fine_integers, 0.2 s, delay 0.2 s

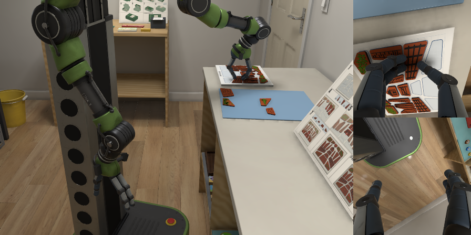R 57 -219 650, 12 -9 -99, 94 -32 14, 126, tips 0 -75 146, 12 74 147, -12 74 147. L 365 516 851, 1 0 -100, -100 0 -1, 21, tips 0 19 145, 12 -20 146, -12 -18 146. Base. Camera 477 -991 1347, -24 87 -43, 96 27 1
5726,-21877,65019,24406,17444,675,12610,0,-7487,14558,1151,7370,14671,-1152,7370,14671,36473,51572,85146,-22128,22188,-14,2117,0,1902,14450,1152,-2017,14569,-1151,-1834,14563,0,0,0

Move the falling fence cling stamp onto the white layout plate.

5748,-21827,65048,24413,17449,671,12610,0,-7483,14560,1152,7360,14675,-1151,7360,14675,36472,51505,85954,-22150,22188,-3,3418,0,2630,14524,1152,-2524,14645,-1151,-2442,14672,14,-18,-1
